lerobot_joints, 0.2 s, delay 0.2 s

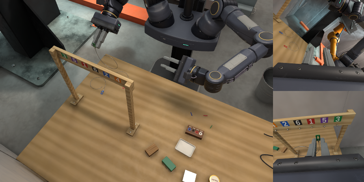R joints -35 20 -32 94 -59 16 54, 643 -233 365, 87 -10 -48, -11 -99 0, 11. L joints 33 69 68 68 2 74 -43, 545 38 267, -24 -96 -14, -70 7 71, 25. Torso joints 501. Camera 1157 190 979, -50 -24 -83, -40 92 -3
{"right_j1.pos": -34.9, "right_j2.pos": 19.6, "right_j3.pos": -32.4, "right_j4.pos": 93.7, "right_j5.pos": -58.7, "right_j6.pos": 16.0, "right_j7.pos": 54.1, "right_grip.pos": 10, "left_j1.pos": 33.4, "left_j2.pos": 69.3, "left_j3.pos": 68.3, "left_j4.pos": 67.8, "left_j5.pos": 2.1, "left_j6.pos": 74.3, "left_j7.pos": -43.4, "left_grip.pos": 23, "t1.pos": 501.3}

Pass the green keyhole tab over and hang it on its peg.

{"right_j1.pos": -7.2, "right_j2.pos": 23.0, "right_j3.pos": -10.8, "right_j4.pos": 82.0, "right_j5.pos": -35.6, "right_j6.pos": 20.5, "right_j7.pos": 22.4, "right_grip.pos": 0, "left_j1.pos": 33.4, "left_j2.pos": 69.3, "left_j3.pos": 68.4, "left_j4.pos": 67.8, "left_j5.pos": 2.2, "left_j6.pos": 74.3, "left_j7.pos": -43.4, "left_grip.pos": 23, "t1.pos": 501.3}
